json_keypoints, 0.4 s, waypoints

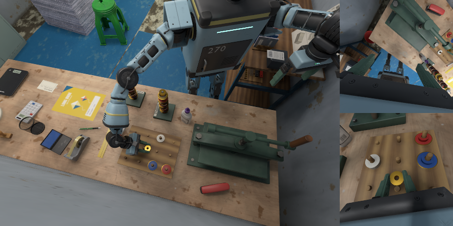R 445 -511 31, 20 68 -71, 96 -27 1, 32. L 427 61 496, 0 0 -100, 0 -100 0, 110. Base. Camera 694 -418 985, -42 7 -91, 20 98 -1
{"right": {"points": [421.5, -592.2, 115.3, 420.1, -503.6, 30.4, 470.2, -517.6, 30.8]}, "left": {"points": [427.2, 60.6, 615.8, 427.0, -4.3, 495.7, 427.0, 125.7, 495.8]}, "base": [0.0, 0.0, 0.000]}

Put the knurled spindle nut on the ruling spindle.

{"right": {"points": [407.3, -594.0, 183.0, 409.8, -506.5, 98.1, 452.1, -518.3, 98.5]}, "left": {"points": [426.9, 60.6, 616.0, 426.8, -4.3, 495.9, 426.8, 125.7, 496.0]}}
